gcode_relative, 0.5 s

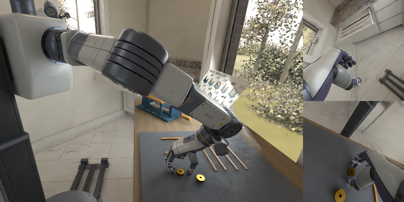R 125 -612 855, 0 0 -100, -23 97 0, 38, tips 15 20 124, 24 73 125, 6 73 125, -10 40 66, -22 39 60. L 471 350 1219, 0 0 -100, -98 -20 0, 42, tips 15 -18 125, 21 -75 125, 4 -76 125, -12 -76 122, -27 -78 109. Base. Camera -301 -707 1258, 83 43 -35, 47 -88 4

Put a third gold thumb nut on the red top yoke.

T1 G91 G1 X0.0 Y0.0 Z0.0 A0.0 B0.0 C0.0 S19.7
T1 M100 (thumb) 0.1 6.8 0.0
T1 M100 (index) 0.0 -6.4 0.0
T1 M100 (middle) 0.0 -8.0 0.0
T2 G91 G1 X0.0 Y0.0 Z0.0 A0.0 B0.0 C0.0 S42.3
